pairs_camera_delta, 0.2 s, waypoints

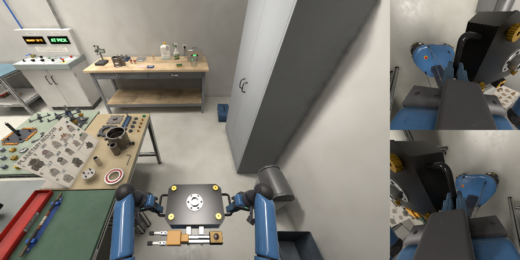R 178 404 753, -49 64 59, 87 36 34, 12. L -181 406 753, 50 64 59, 87 -36 -34, 12. Base. Head 0 42. Camera 927, 0 -74 -67

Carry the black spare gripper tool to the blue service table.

R: position x=+2 y=-3 z=-8 rotation rx=-0.2 ry=+0.0 rz=+0.1 grip=-12 | L: position x=-2 y=-4 z=-8 rotation rx=+0.1 ry=+0.2 rz=-0.2 grip=-12 | base forward=+33 left=+0 turn_left=-0.1
